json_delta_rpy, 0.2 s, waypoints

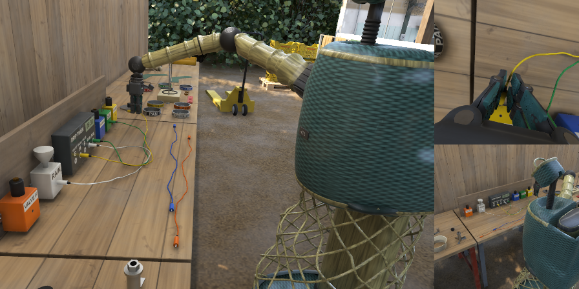R 734 -795 85, 3 0 -100, 28 96 1, 12. Base. Camera 705 879 575, -23 -90 -37, -97 21 9

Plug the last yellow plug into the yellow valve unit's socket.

{"arm": {"position": {"x": 13.7, "y": -7.1, "z": -10.5}, "rotation": {"roll": -0.4, "pitch": 0.2, "yaw": 6.0}, "grip": 0.00}}
